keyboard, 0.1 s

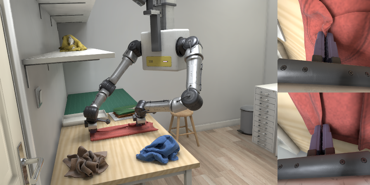R -335 551 1407, -13 87 48, 19 50 -85, 2. L -32 547 1475, -14 82 56, 17 57 -80, 4. Base. Camera 576, -1 22 98, 100 6 0

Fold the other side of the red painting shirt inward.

R> x2 L> r1 s1 z15
